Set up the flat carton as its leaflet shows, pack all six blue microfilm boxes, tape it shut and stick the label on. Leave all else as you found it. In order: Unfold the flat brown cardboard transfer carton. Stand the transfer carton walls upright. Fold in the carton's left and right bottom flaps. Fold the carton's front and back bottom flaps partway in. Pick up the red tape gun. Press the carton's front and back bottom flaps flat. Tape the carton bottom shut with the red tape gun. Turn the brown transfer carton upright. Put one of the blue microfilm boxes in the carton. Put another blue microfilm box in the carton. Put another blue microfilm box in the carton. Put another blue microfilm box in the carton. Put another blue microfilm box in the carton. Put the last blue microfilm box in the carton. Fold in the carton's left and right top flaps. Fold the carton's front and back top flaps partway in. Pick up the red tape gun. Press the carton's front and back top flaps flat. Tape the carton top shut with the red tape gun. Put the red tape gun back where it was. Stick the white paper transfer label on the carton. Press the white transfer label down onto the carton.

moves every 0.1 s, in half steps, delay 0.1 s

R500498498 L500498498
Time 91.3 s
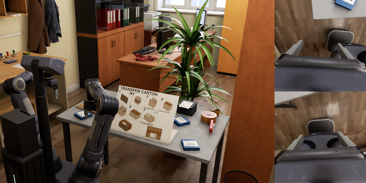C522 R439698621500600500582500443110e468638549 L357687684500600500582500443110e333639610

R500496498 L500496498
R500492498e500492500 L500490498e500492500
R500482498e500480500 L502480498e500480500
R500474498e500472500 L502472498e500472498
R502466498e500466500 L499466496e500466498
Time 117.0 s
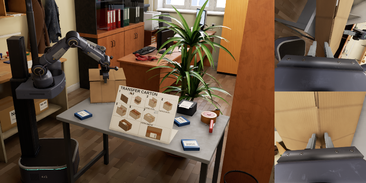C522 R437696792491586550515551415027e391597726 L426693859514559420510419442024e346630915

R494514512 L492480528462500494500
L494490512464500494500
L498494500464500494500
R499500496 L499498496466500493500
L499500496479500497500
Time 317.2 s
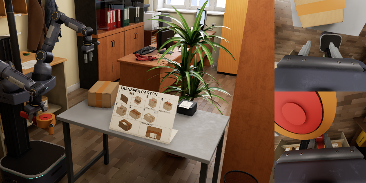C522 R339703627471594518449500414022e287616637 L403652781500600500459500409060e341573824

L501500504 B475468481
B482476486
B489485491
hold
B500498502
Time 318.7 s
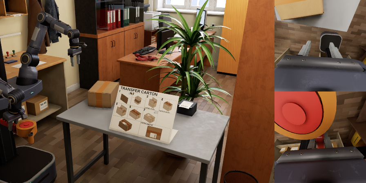C522 R325703603471594517451500413022e273616611 L386653758500600500462500408060e322573799

B520466530
B521464532
B521462533
B523459536
B525457539
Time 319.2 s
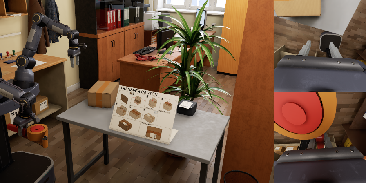C522 R344703590469594513461500408022e292616592 L386653751500600500473500404060e318573785

B527455540
B528453541
B530450544
B530449545
B532447548
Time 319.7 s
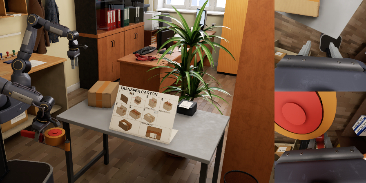C522 R369703577467594509475500403022e320616570 L388653743500600500486500401060e316573764

B532447548
B533444550
B535441552
B536440553
B537439554
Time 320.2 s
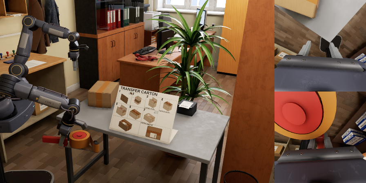C522 R407703566466594502495500400022e357616550 L392653732500600500507500400060e317573740

B537438556
B538438556
B538438556
B539436557
B539436557
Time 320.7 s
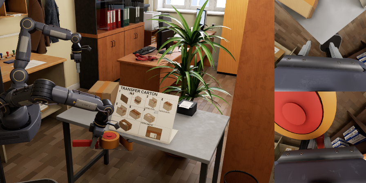C522 R449703562466594495516500401022e404616536 L399653721500600500528500404060e323573713

B539436557
B539436558
B539435559
B539436558
B539437557
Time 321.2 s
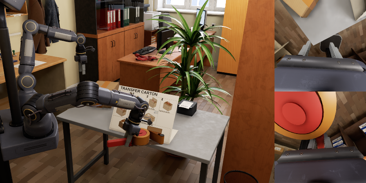C522 R493703568468594487538500407022e454616533 L408653712500600500549500413060e336573688

B539436557
B539436557
B537439555
B537439555
B538438556
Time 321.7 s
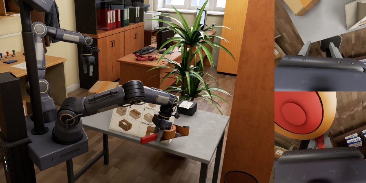C522 R533704583472594481557500418022e502616540 L419653705500600500566500425060e354573666

B536441553
B535441552
B534443550
B533445550
B532446549
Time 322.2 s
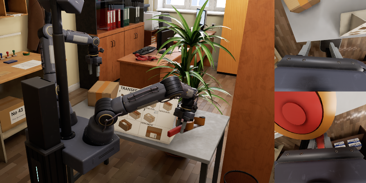C522 R567703605476594475573500431022e546616557 L431653701500600500580500441060e375573649

B531448547
B530449545
B530450544
B528452542
B526455540
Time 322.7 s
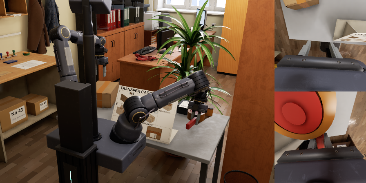C522 R593703630481594472584500445022e581616578 L441653700500600500590500456060e396573638

B525458538
B524459536
B522461534
B521464532
B520466530
